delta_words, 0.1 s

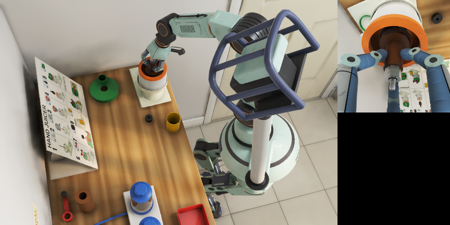R -14 1353 1028, -24 97 5, -51 -8 -86, 24, tips 0 -20 145, 18 10 146, -17 9 146. Base. Camera 1570, 3 86 51, 100 -4 0

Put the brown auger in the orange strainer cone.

R up 2 open 4t500497500i503502500m497502500
